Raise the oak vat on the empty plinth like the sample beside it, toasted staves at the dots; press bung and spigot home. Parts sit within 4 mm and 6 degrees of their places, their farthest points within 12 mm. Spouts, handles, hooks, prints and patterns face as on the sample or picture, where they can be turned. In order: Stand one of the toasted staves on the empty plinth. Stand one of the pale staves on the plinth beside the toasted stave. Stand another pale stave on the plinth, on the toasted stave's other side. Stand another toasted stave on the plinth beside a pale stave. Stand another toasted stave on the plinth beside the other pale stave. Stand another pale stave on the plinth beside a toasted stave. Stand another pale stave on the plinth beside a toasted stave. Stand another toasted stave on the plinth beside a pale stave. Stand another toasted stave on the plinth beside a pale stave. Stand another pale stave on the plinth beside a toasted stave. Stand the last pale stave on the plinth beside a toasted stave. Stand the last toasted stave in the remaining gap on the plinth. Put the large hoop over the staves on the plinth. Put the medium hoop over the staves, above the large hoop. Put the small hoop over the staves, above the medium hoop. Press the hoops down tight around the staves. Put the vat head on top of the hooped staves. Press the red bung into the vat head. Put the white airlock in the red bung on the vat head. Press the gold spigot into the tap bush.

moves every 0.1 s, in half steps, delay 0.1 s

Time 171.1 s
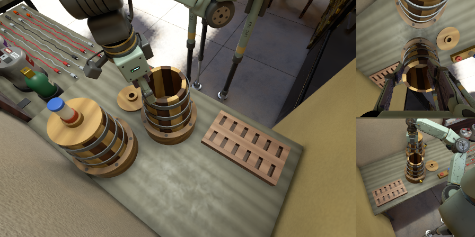C563 R479593319513599505461500592055e463558399

R446504541502588492500e479518564
R458504530501566494500e485516549
R469504519500546496500
R485502510501524498500
hold
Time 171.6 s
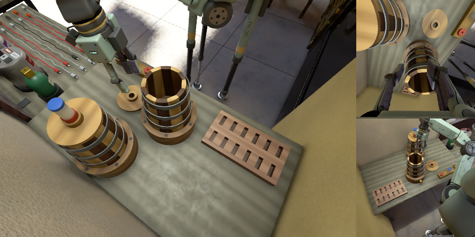C563 R467593327518598495523501597055e459561415

hold
hold
R490520501501498503500
R481542501502498505500
R486556497503494520500
R498558492507488533500e499504486
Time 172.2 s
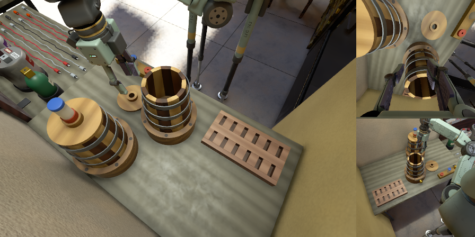C563 R465598327517599496523500597055e458563416

R509550489507486536500e496512475
R514548487505490528500e496512477
R516562491502496517500e493516487
R518574496
R513552498
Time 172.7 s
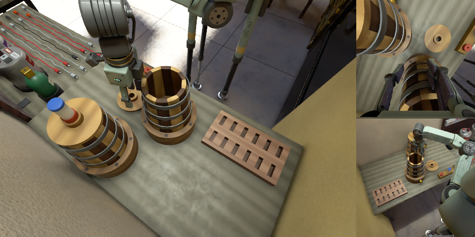C563 R467612325492600501515500599055e457565412

R511528497
hold
R506524497
R504520497
R496506498
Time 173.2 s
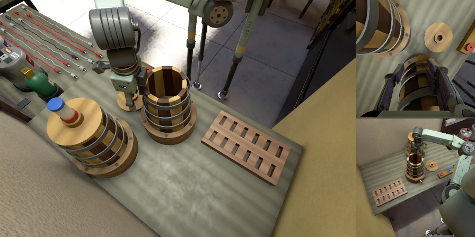C563 R467616325493600503515498599054e456567411

R487496499496502500500
R481508501493502487500
R480526503492500473500
R482544504493500464500
R484564500493502467500
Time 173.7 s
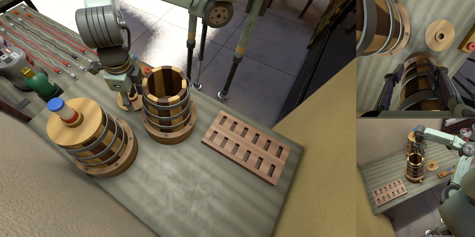C563 R466617325503600500514499599055e455571414

R495592493495502481500
R510612485
R519560495
R511518501
hold
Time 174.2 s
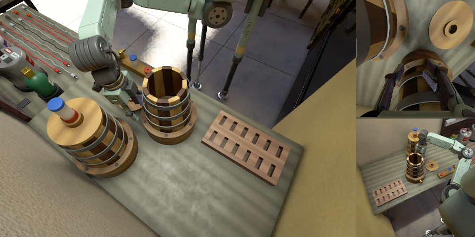C563 R465633326519598499515499599052e450583416

hold
R494494494
R484476496
R486444497
R496414500
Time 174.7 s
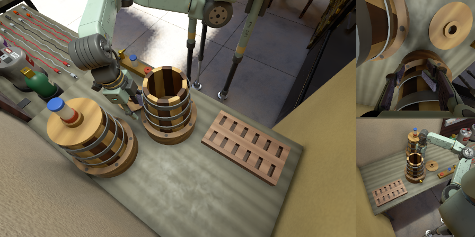C563 R464631325519598498514499599052e451583416

R502390501
R503380499
R504390500500498500500
R509410500500492500500e517464482
R517440502501472503500e511480476
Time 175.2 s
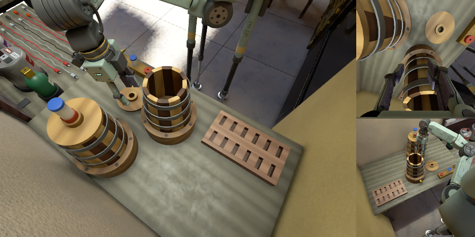C563 R464605326519598497515500599055e455570414

R528468504501450507500
R544484506499424511500
R557488509497406510500
R561488509495396509500
R563488510495390509500e507492483
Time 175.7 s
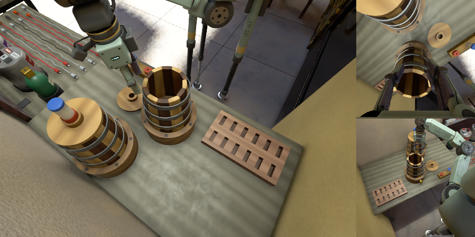C563 R473595327512599504464500593055e457567408

R562490512494392506500e508490486
R567492512495388504500e509488489
R565496511497390501500e507494483
R566496509501390498500e506498476
R563498510504392497500e509494475
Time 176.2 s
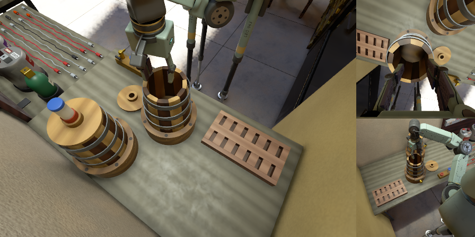C563 R490593330500600506402499519055e459565404

R565500511506388501500e510498465
R565502511507388504500e513502457
R564504508511390506500e517496457
R560506508510396508500e519488465
R555506508507404508500e519486469
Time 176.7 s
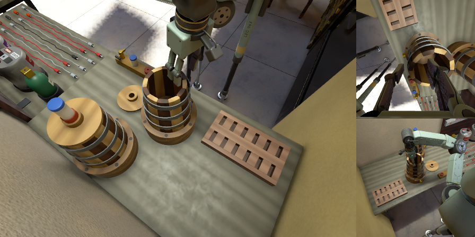C563 R507593332491599508431499428055e462564395

R542504507505424507500e513492477
R531502506503446506500e510496482
R515502502501474503500e505500491
R504502500500490500500
R500500500
